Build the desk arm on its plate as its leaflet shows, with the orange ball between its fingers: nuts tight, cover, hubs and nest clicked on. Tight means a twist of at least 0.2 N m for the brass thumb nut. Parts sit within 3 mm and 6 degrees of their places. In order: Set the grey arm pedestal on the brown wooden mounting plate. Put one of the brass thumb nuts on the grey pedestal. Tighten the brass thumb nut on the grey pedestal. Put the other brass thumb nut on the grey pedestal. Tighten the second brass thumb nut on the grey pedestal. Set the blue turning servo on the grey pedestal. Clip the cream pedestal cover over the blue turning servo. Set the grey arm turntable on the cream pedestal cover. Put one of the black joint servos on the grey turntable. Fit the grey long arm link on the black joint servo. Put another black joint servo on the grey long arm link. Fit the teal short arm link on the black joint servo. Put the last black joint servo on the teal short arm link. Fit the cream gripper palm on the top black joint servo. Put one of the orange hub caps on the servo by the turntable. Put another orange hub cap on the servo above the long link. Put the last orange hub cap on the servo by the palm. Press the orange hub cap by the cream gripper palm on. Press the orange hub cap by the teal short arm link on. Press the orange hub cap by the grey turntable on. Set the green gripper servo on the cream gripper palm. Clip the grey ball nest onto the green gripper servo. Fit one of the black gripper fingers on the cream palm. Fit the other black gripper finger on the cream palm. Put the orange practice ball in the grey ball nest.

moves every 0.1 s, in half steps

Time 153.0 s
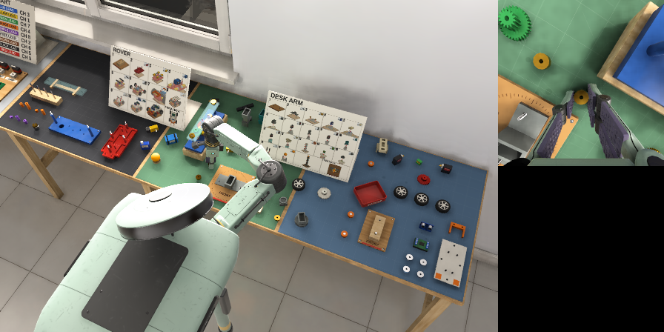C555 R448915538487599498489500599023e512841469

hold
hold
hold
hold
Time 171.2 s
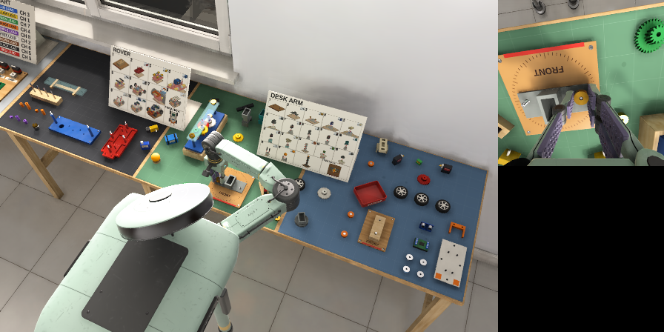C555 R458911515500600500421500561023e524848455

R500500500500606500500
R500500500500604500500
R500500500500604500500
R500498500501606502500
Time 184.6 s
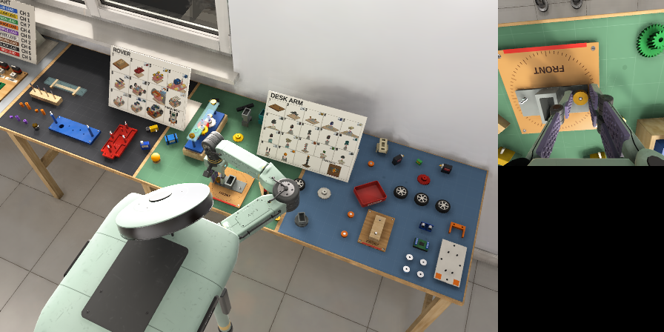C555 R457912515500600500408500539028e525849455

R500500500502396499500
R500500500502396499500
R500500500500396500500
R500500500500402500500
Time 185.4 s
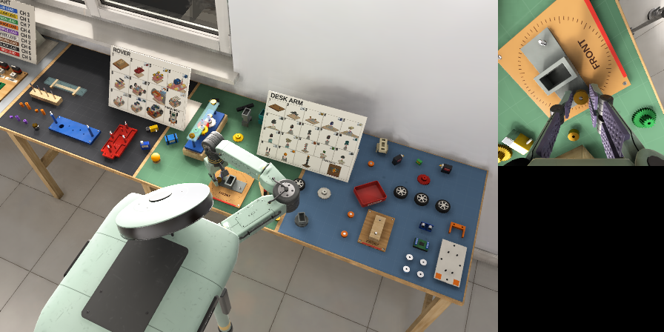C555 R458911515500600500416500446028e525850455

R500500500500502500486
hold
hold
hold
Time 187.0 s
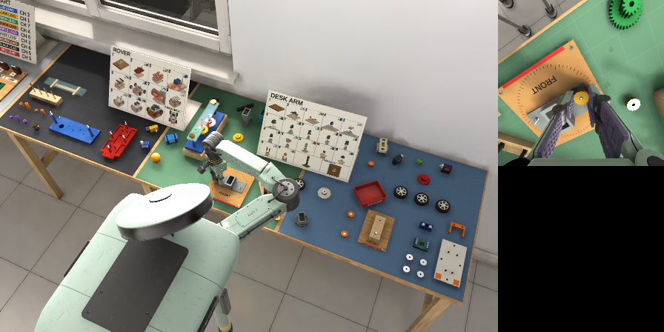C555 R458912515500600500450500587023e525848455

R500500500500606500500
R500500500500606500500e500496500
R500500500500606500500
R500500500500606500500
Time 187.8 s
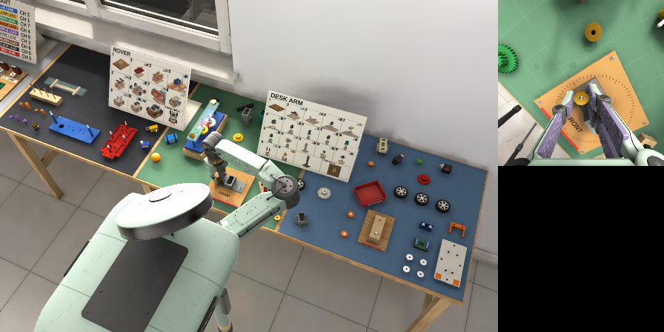C555 R457912515500600500588499547023e524843455

R502500499501606502500
R502500499501606502500
R502500499498606501500e501492497
R502500499498604501500
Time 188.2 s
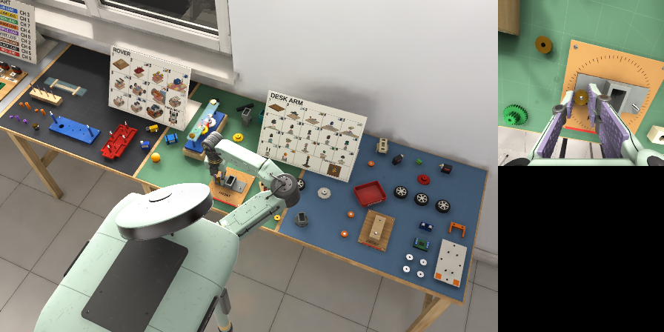C555 R457912516500600501595500470023e524841454

R502500499498608501500
R501500497500606500500
R499500498500604500500
R499500498498604501500
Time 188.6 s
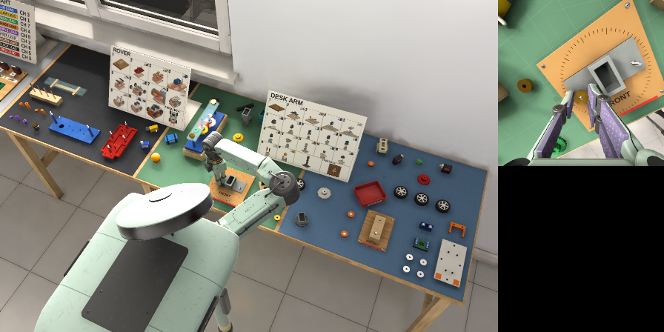C555 R458912516500600501545500411023e523837454

R499500498499606503500e497490499
R499500498501606502500
R499498498500600500500
R499498498500562500500
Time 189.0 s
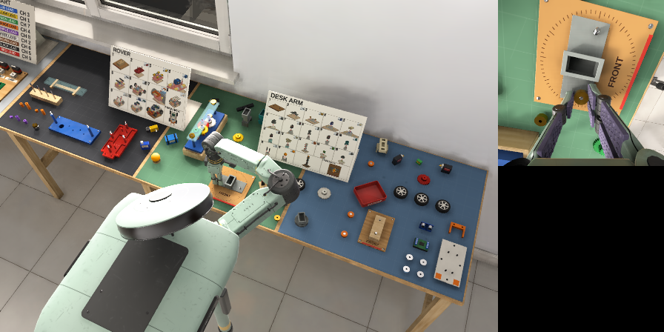C555 R458912516500600501473501404023e522834454

hold
hold
hold
R499498498500500500510
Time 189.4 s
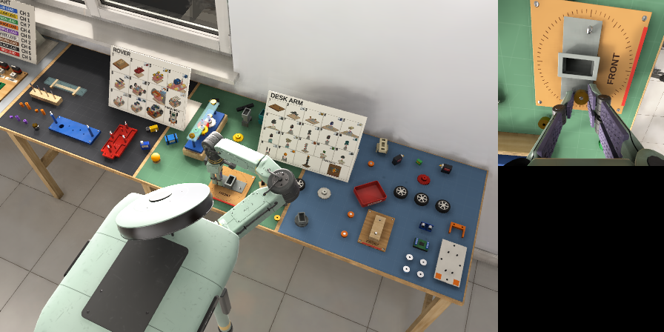C555 R458912516500600501469501405023e522833454

R499498498500500500505
hold
hold
R501502502
hold
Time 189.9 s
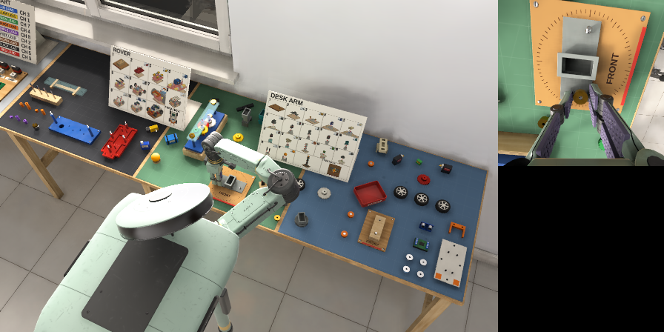C555 R458912515500600501469501405028e522833454

R498502501500476500500
R498500501500434500500
R500500500500404500500
R500500500500396500500
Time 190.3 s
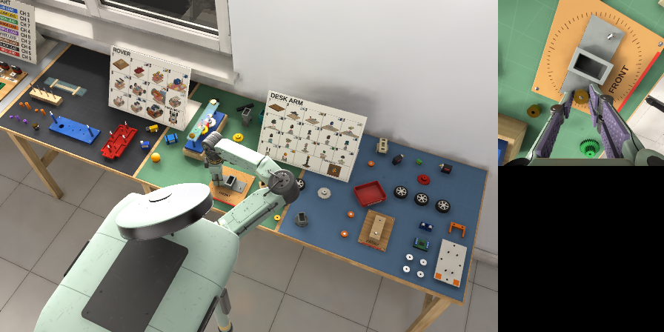C555 R457912516500600500511500401028e522835454

R500500500500394500500e503524503
R500500500500396500500
R500502500500394500500
R500500500502394499500
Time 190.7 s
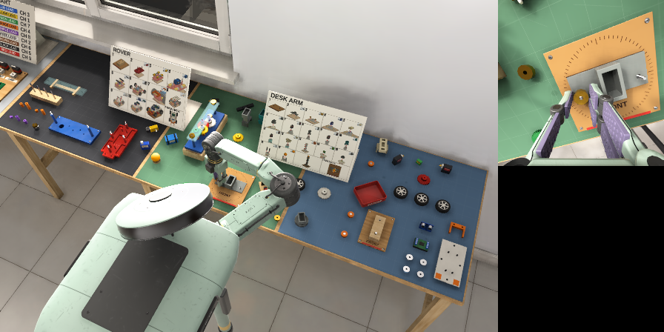C555 R457912515500600500579500439028e523839454

R500500500502394499500
R500500500500394500500
R500500500500396500500
R500500500500396500500
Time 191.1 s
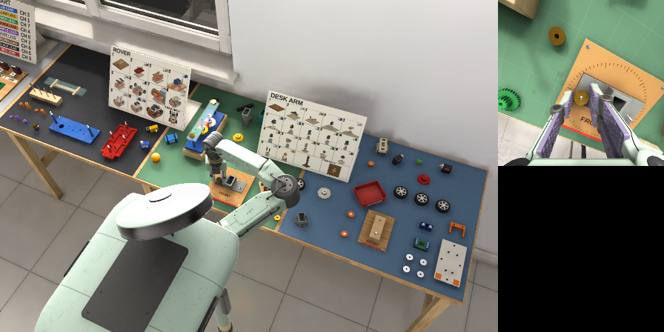C555 R457912516500600500599500514028e524842454

R500500500500394500500
R500500500502394499500
R500500500502394499500
R500500500499396498500e503514501
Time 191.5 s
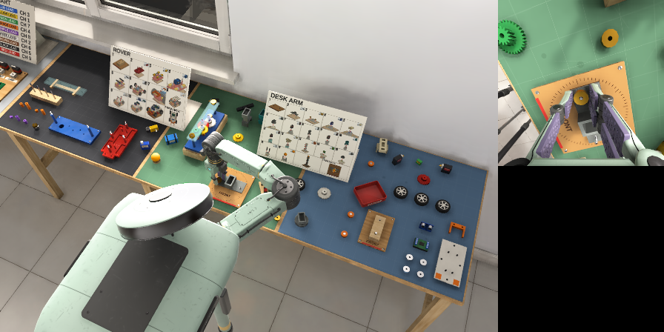C555 R457912515500600501559500581028e524844454

R500500500499394498500
R500500500500394500500
R500500500500394500500
R500500500500394500500
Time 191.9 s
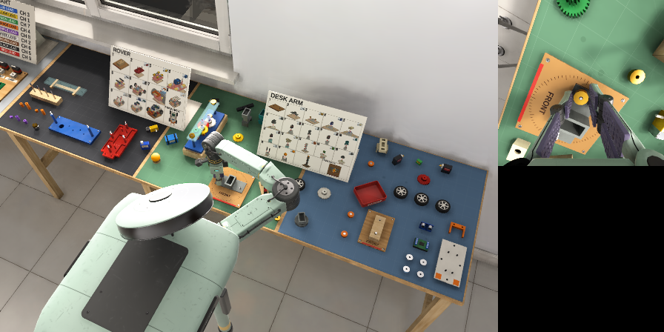C555 R458912515500600500482500598028e524847455

R500500500500396500500
R500500500500396500500
R500500500502398499500
R500500500502394499500
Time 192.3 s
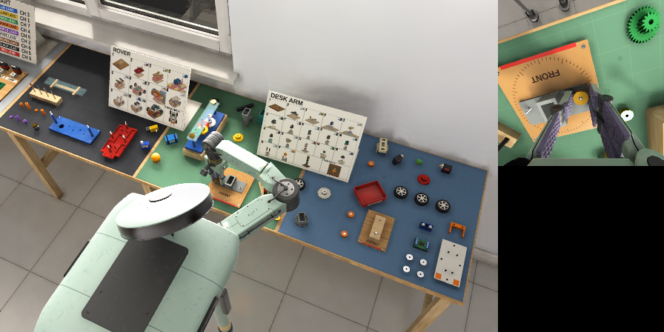C555 R457912515500600500418500557028e525849455

R500500500500392500500
R500500500500394500500e499516503
R500500500500420500500
R500502500500462500500
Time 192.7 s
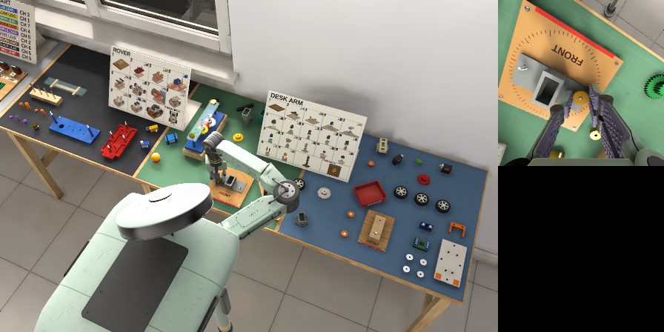C555 R457912515500600500401500487028e525851455

R502500499
hold
hold
R500500500500502500486
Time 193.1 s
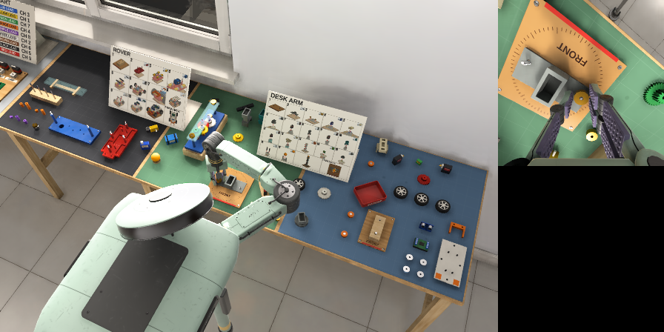C555 R458912515500600500402500482028e525851454

hold
hold
hold
hold
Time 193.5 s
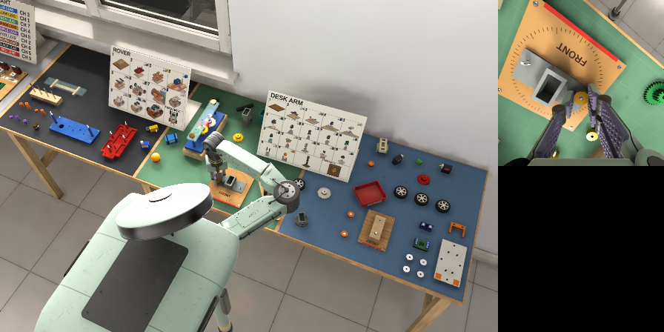C555 R458912515500600500401500483023e525851454

hold
hold
hold
hold
hold
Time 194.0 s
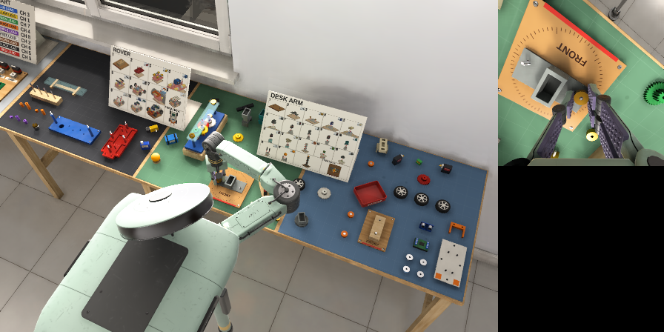C555 R458912515500600500401500483023e525851454

R500500500500544500500
R500500500500588500500
R500500500500602500500
R500500500500604500500
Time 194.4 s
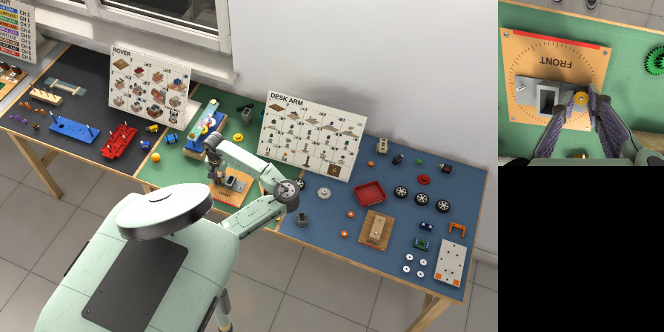C555 R458912515500600501406500535023e525850454

R500500500498604501500
R500500500498604501500
R500500500500606500500
R500500500500606500500e500498500
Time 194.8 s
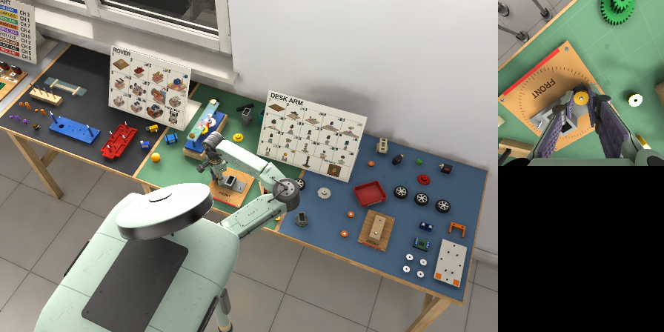C555 R458912515500600500459499591023e525847454

R500500500500606500500
R500500500500606500500
R500500500498604501500
R500500500498606501500
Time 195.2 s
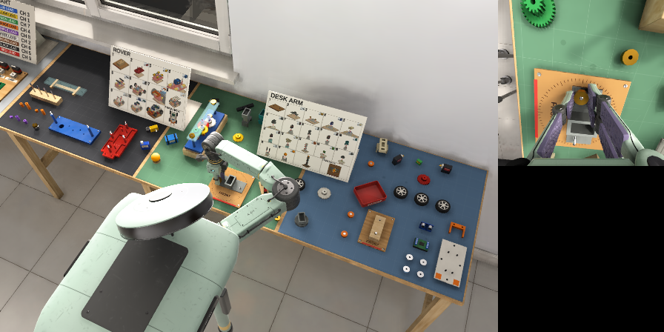C555 R457912515500600501537499593023e524846454

R502500499500604500500
R502500499500606500500
R502500499498606501500
R502500499498604501500
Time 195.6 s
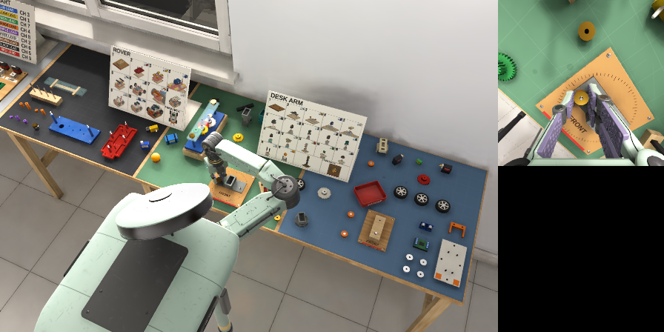C555 R457912516500600501592500538023e524843454

R502500499498606501500e501494497
R502500499500606500500
R500500500500606500500
R500500500500606500500
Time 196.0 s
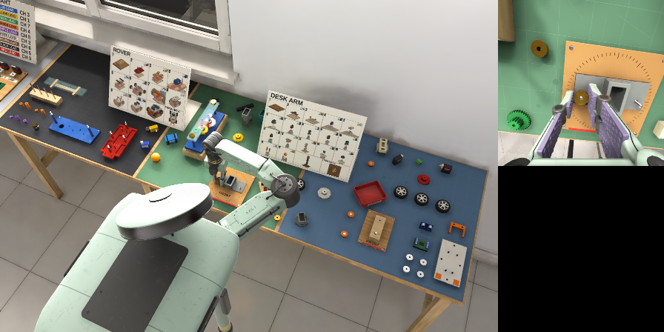C555 R458912516500600501592500462023e524841454

R501500497498610501500
R502498499500606500500
R500500500500608500500
R498500496498608501500e494486502
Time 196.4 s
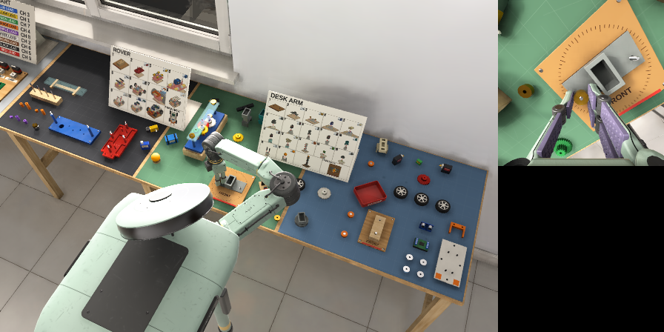C555 R457912515500600501536501407024e523837454

R500498500498606501500
R499498498498598501500
R499498498500562500500
hold
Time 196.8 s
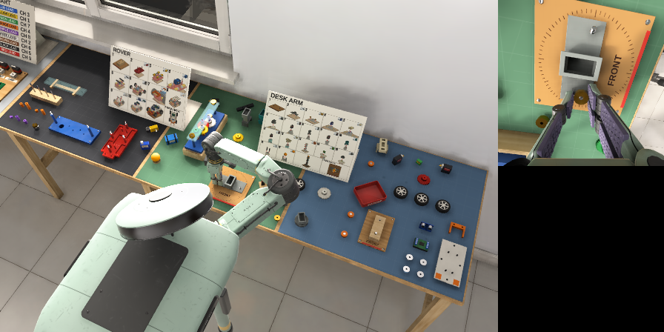C555 R458912516500600501472501404023e522834454

hold
hold
R499500498500502500510
R499500498500502500505
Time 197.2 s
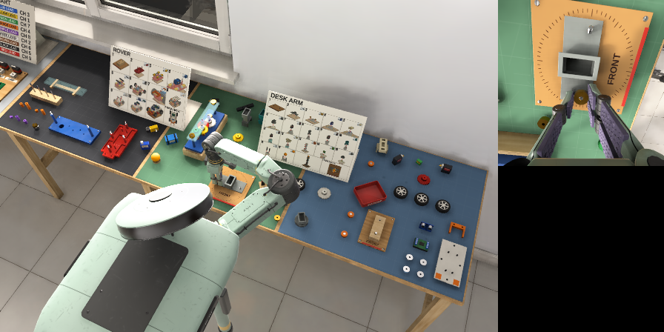C555 R458912515500600501470501405024e522833454

R500500500
hold
hold
hold
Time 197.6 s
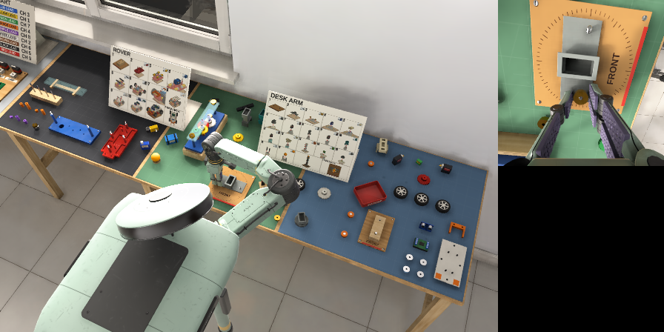C555 R458912515500600501470501405028e522833454

R500472500
R500442500
R500418500
R503406497498498501500e496464484
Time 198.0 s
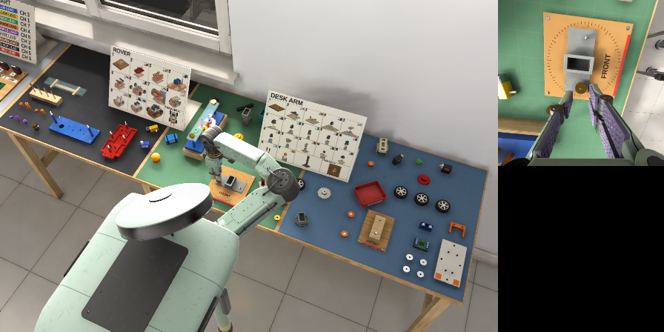C555 R458898515500600501470501405028e521828452

R515400489498486501500e504468472
R528412479500474500503e511476460
R544440466500458500500e524494449
R556474459499448498505e532516443
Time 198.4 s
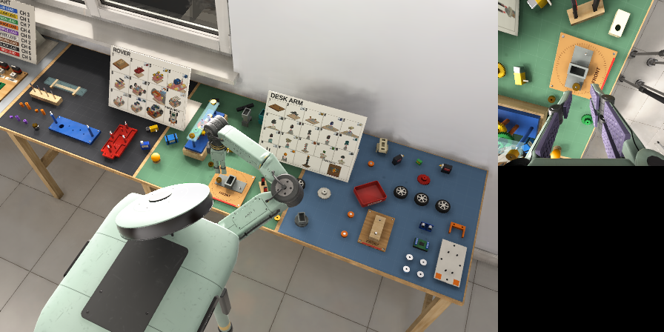C555 R465882510500600501493501400032e524823443

R564492456499442498500
R563500454498442501500
R565500453498440501500
R563502454499440498505
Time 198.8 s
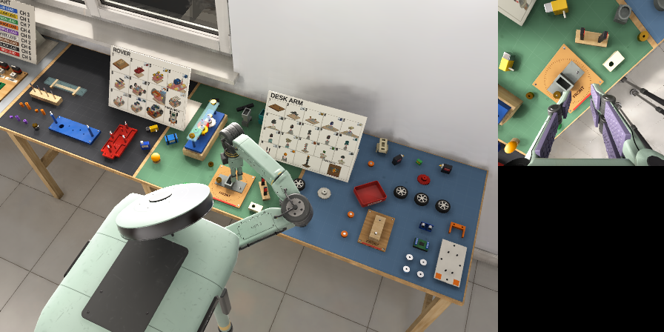C555 R479881500499600501537501407034e532830429

R563502454499442498500
R563500454499442498503
R561500455500442500500e509506429
R563502454497442499500e507504425
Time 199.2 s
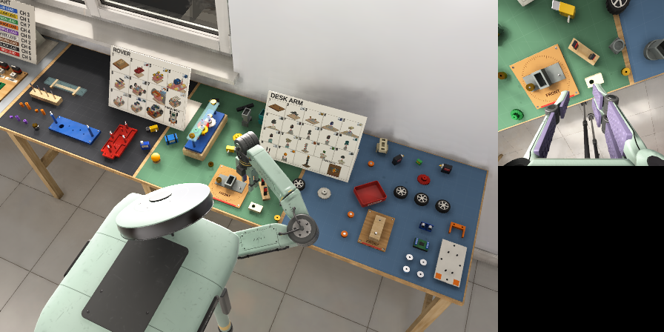C555 R492881490500600501573501432039e536835413

R563500454499442498500e500498428
R561500455500442500500e497500427
R561500455500442500500e493494427
R563502454499442498500e489492429
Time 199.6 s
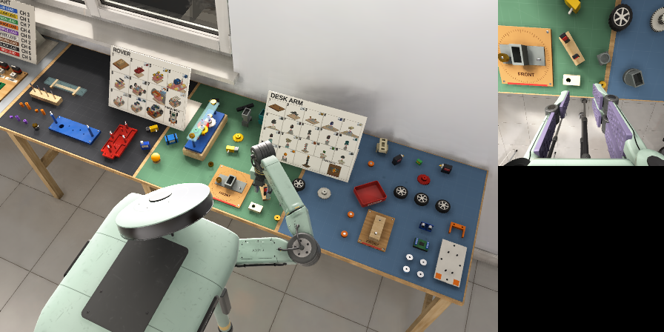C555 R506882479499600501595501469039e535836397

R561508455499442498500e490508437
R559520455499444498500e489508437
R548550464500454500500e491516447
R531578476500470500500
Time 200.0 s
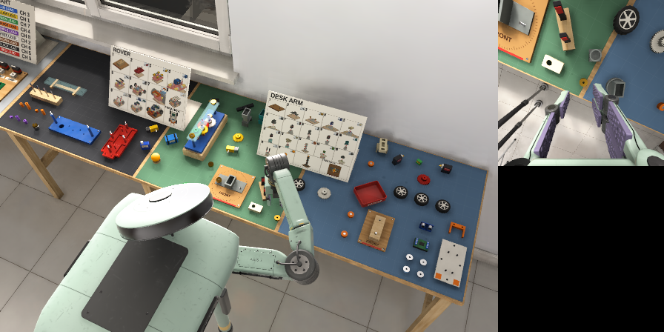C555 R517889471499600500600501506039e533838383

R515588489500484500500
R506580498
R500566500499500498500
R498554501
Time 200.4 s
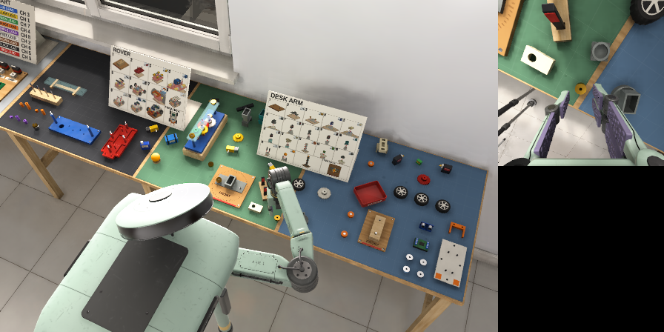C555 R519906470500600500599500510039e534847381

R500530500
hold
hold
hold
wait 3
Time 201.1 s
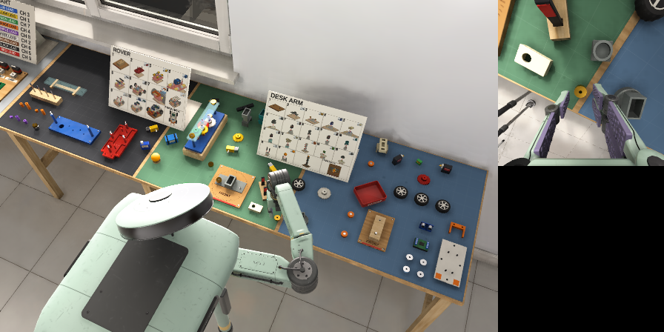C555 R519909470500600500600500510039e534848381

R499514498
R499528498
R499530498
R500524500
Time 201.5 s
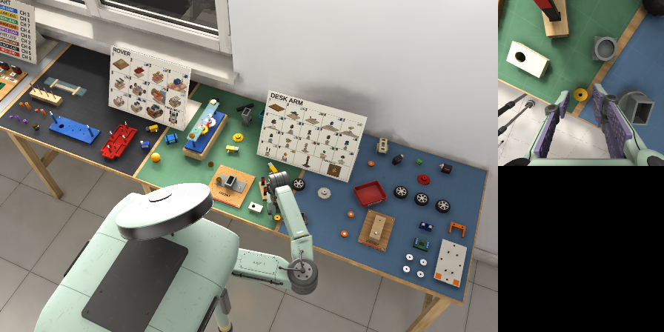C555 R519913470500600500600500510039e534850381

R498516501
hold
hold
R500500500500500500473
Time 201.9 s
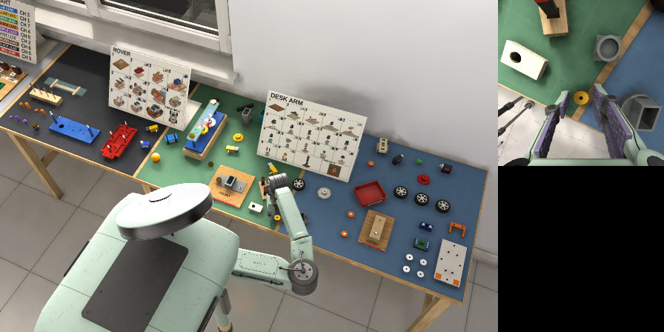C555 R518915470500600500600500510039e534851381

hold
hold
hold
hold
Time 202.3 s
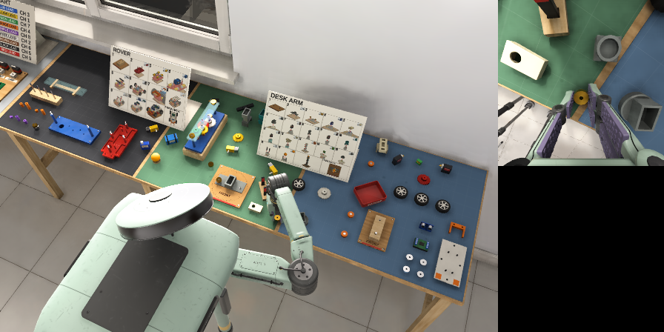C555 R518915470500600500600500510024e534851381

hold
hold
hold
hold
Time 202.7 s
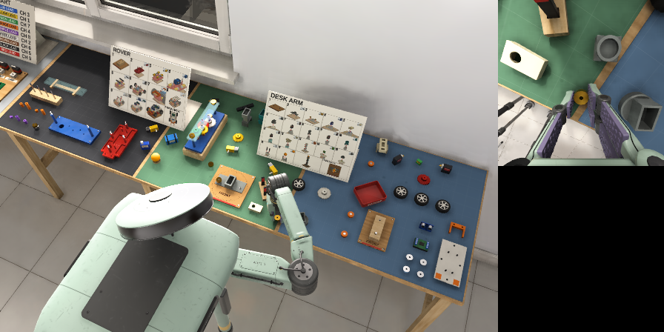C555 R518915470500600500600500510023e534851381

hold
R502472499
R502442499
R500418500
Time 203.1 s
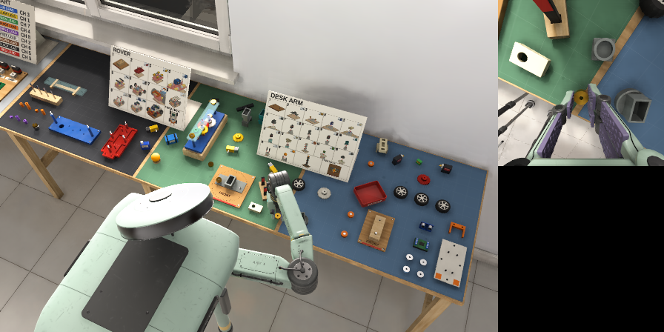C555 R519909470500600500600500510023e534848381

R498404501500498500500
R496398502500492500500e495456509
R493400505498484501500e497460514
R488424512498468501500
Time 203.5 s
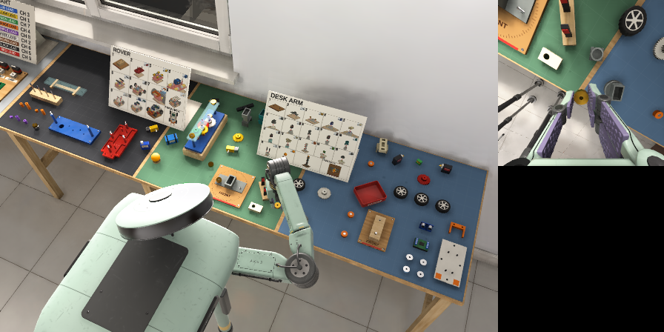C555 R518888470500600500599500516023e533839382

R480454519498452501500e500466526
R477478523500444500500e499468524
R477492523500442500500e505488526
R478500520501442502500e508510529
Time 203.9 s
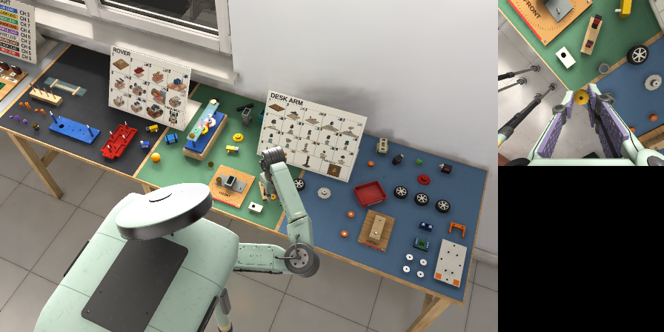C555 R513881474500600500585500552023e533833388

R477502523501442502500
R477500523500442500500
R478500520500444500500
R476500521500444500500e500484526
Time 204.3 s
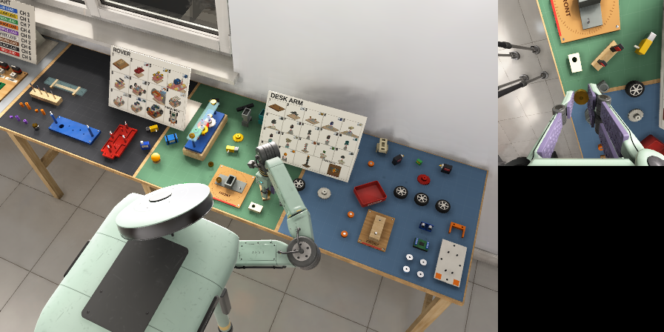C555 R508881479500600500555500584023e535837395

R476500521500442500500e498478525
R478500520500444500500e503498527
R479500522503444501500e505514533
R477500523501442502500
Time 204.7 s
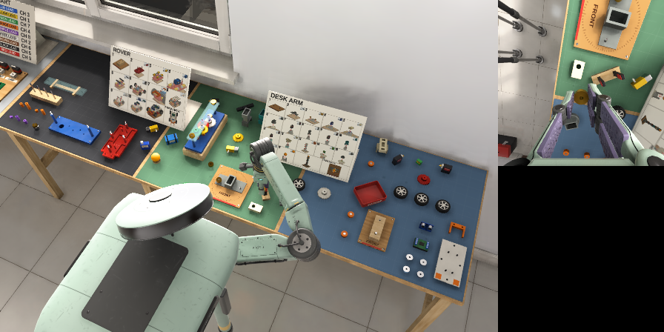C555 R503881484500600500514500599023e536835401

R476500521500442500500
R476500521500444500500e496480526
R476500521500444500500e495476524
R476500521502442499500e498496531
